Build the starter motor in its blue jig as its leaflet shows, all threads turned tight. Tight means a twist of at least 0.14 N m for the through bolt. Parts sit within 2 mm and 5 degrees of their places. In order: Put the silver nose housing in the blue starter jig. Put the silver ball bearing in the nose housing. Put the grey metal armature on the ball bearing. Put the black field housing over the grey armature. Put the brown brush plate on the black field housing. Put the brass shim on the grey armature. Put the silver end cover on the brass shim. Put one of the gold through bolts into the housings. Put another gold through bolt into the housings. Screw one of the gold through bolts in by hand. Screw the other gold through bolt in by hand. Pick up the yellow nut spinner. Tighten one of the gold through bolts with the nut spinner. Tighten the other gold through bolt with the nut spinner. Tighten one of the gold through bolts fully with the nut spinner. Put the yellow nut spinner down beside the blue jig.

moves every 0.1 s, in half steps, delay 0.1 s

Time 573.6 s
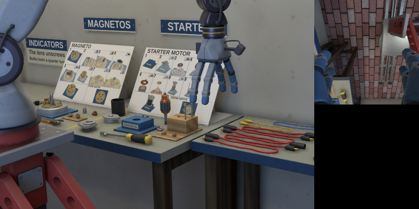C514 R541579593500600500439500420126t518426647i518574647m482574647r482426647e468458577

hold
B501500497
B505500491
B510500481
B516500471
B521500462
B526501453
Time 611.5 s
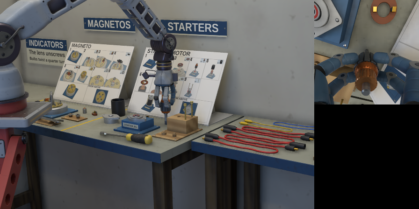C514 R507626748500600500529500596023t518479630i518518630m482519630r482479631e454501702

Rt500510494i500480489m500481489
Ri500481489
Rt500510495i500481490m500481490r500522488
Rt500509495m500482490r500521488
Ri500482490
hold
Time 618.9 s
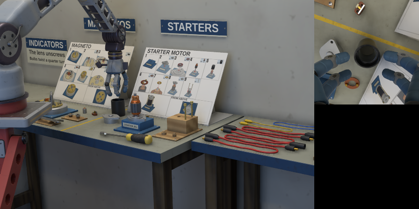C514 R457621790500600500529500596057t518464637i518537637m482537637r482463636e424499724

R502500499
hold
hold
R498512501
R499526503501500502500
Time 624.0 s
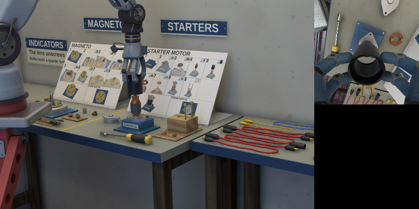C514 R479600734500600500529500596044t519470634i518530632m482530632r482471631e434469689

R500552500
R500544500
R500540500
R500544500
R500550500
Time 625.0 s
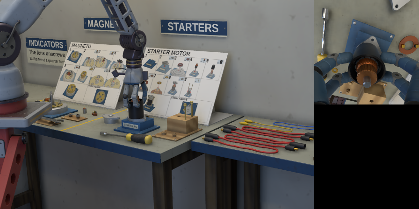C514 R479620734500600500529500596044t519470633i518530632m482530632r482471631e441480697

Ri500473488m500473488r500526488
R500502500t500515493i500479492m500479492r500520492
Rt500506498i500492498m500492498r500507498
Rt501500500i500499500m500499500r500499500
Rt500499501i500501500m500501500
R499502498t500499502r500499500
Rt500499503i500501500m500501500r500499500
Rt500496505i500503500m500503500r500497500
Rt500496505i500504501m500504501r500496501
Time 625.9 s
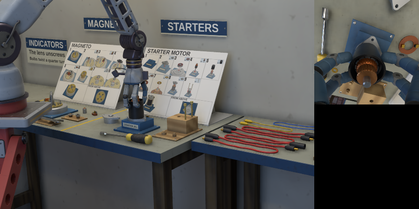C514 R479621734500600500529500596049t519467637i518533632m482532632r482469632e441480697

Rt500499502
Rt500501499i500502502r500498502
Rt500501496i500502503m500502503r500498503
Rt500499497i500500503m500501503
R500498500i500500501m500500502
R500484500t500499499i500499500
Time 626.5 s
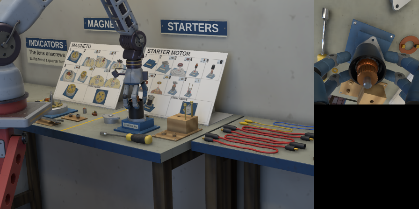C514 R479621734500600500529500596055t519466636i518537636m482537636r482464635e441480697

R501464502t500498501i500500501m500500501r500499502
R502434506500496500500
R505416518500490500500r500500501
R509424544500472500500
R515452571498454501500
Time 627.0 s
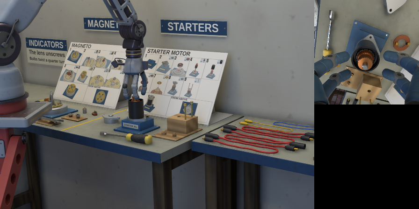C514 R480606737500600501524499597057t519464637i518536637m482537637r482463637e436472693

R519494592497442499500
R521532596499438498500
R520570590500442500500
R517592575500452500500
R511606555500466500500
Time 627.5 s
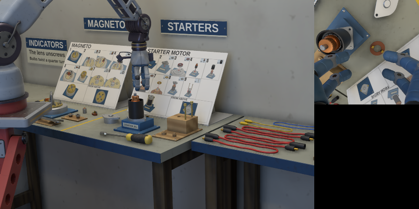C514 R484609757500600499479501598057t519464637i518536637m482537637r482463637e438484704

R507606533502478499500
R503582515502488499500
R502552506
R501524502
R500510500
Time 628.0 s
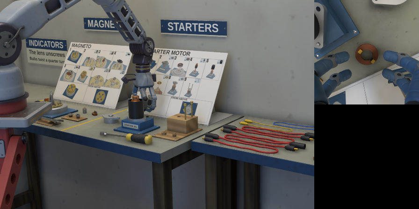C514 R486632765500600499461501592057t519464637i518536637m482537637r482463637e443504714

R500502500
hold
hold
hold
R503510501503500501500
R506524501
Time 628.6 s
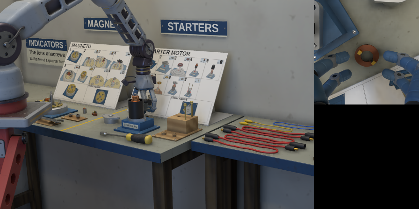C514 R486633765500600500461500592057t519464637i518536637m482537637r482463637e444504714

R503542501
R501550502
R500544500
R500530500
R500514500
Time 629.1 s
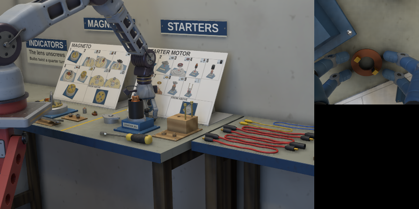C514 R487643765500600500461500592057t519464637i518536637m482537637r482463637e446511716

hold
Rt500504495i500497495m500496495r500504495
Rt500508494i500493494m500493494r500507494
Rt500510495i500490495m500490495r500510495
Ri500496498m500496498r500504498
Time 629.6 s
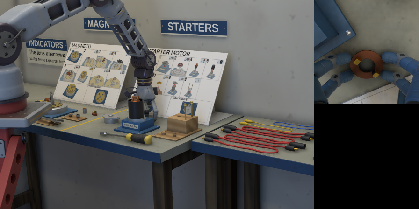C514 R487644765500600500461500592047t519469632i518532632m482531632r482469632e446512716

Rt500499503m500502500
Rt500495504i500496498m500496498r500503498
Rt500498503i500494498m500493497r500506498
Rm500493498r500505498
Rt500502498i500494499m500494499r500507498
